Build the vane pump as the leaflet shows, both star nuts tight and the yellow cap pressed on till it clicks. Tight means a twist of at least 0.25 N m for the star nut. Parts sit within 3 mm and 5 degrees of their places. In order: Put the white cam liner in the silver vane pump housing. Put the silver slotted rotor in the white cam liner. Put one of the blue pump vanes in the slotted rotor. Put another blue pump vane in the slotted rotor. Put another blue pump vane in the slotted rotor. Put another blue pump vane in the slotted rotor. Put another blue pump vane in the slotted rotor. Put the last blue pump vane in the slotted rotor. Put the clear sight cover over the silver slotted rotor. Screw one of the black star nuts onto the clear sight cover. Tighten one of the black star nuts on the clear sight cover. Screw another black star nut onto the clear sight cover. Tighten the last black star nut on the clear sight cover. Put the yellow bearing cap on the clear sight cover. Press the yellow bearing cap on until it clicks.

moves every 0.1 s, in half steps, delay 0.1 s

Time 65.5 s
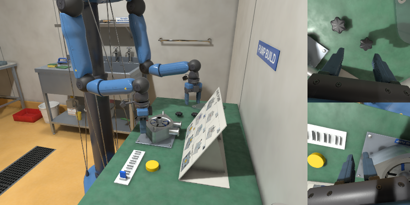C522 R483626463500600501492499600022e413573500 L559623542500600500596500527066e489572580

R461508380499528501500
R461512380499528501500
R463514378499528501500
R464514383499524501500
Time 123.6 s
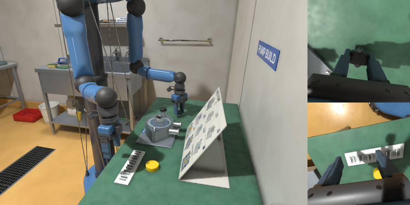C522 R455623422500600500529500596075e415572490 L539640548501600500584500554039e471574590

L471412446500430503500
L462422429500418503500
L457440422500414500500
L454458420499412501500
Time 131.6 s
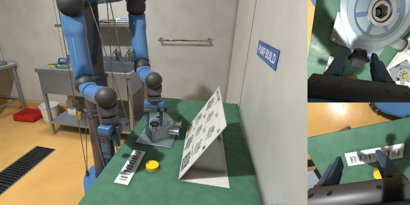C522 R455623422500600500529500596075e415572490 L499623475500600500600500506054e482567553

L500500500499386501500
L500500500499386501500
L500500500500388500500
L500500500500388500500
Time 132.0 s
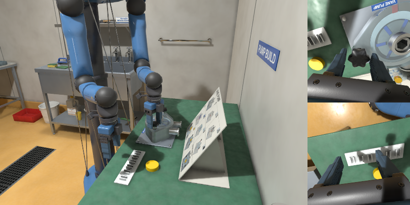C522 R455623422500600500529500596075e415572490 L499623475500600500560500580054e482567553

L500498500500388500500
L499498501500388500500
L499500501500388500500
L500500500499388501500
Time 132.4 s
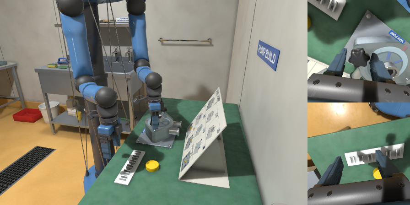C522 R455623422500600500529500596075e415572490 L499623475500600500478500598054e482567553

L500500500499394501460
L500500500500430500460
L500500500500468500460
L500498500500490500460
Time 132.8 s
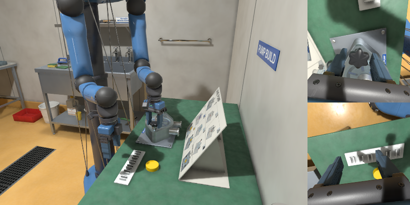C522 R455623422500600500529500596075e415572490 L499623475500600500419500558050e482567553

L500498500500498500460
hold
hold
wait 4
L500498500500548500500
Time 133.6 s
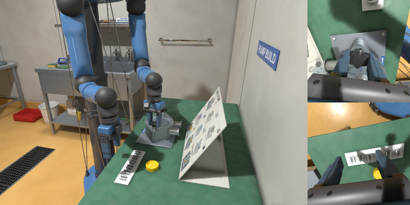C522 R455623422500600500528500596075e415572490 L499623475500600500416500554039e482567553

L500498500500598500500
L500498500500612500500
L500498500500612500500
L500498500499614499500
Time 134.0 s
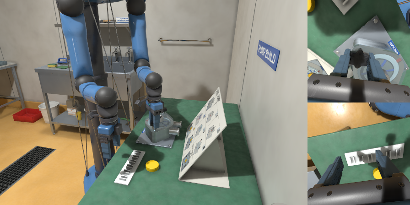C522 R455623422500600500529500596075e415572490 L498624475500600500480500598039e482567553

L500498500499614499500
L500498500500614500500
L501498499500614500500
L501498499499614499500
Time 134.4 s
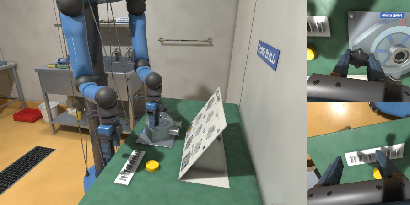C522 R455623422500600500528500596075e415572490 L498624475500600500554500584039e482567553

L501498499499614499500
L501498499500614500500
L500498497500614500500
L499498499499614499500
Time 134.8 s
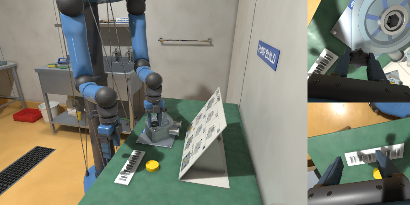C522 R455623422500600500528500596075e415572490 L499624475500600500599500513039e482567553

L499498499500614500500
L499498499500614500500
L499498499500614500500
L499498499500614500500
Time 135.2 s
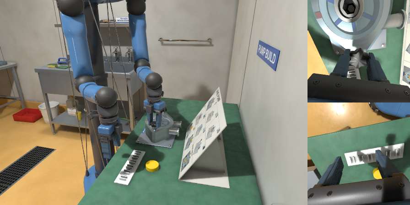C522 R455623422500600500528500596075e415572490 L499624475500600500574500432039e482567553

L499498499500612500500
L499498499500612500500
L499498499500614500500
L499498499500614500500
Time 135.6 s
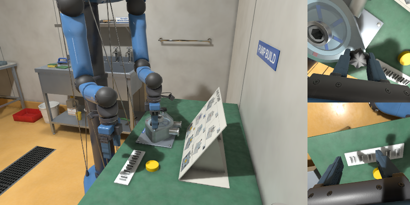C522 R455623422500600500528500596075e415572490 L499624475500600500496500400039e482567553

L499498499500614500500
L499498499500614500500
L499498499500606500515
L500498500500570500500
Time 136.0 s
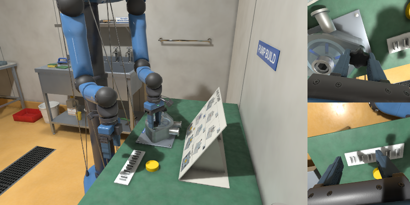C522 R455623422500600500529500596075e415572490 L499624475500600500416500446039e482567553

L500498500500532500500
L500498500500512500500
L499500501
hold
